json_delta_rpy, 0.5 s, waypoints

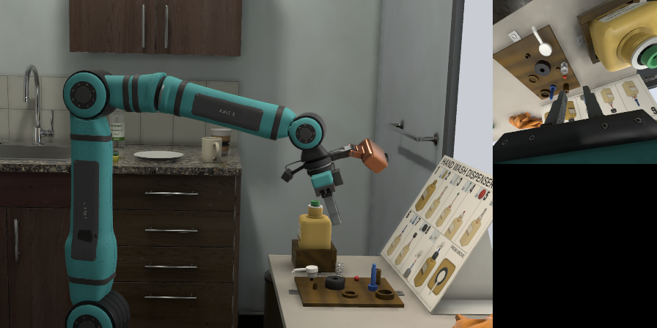R 563 -347 155, 29 -18 -94, 53 85 1, 31. Camera -359 -1790 549, 42 89 -16, 91 -42 3

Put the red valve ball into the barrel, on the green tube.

{"arm": {"position": {"x": 19.8, "y": -54.1, "z": -100.4}, "rotation": {"roll": -0.3, "pitch": 0.3, "yaw": -5.4}}}
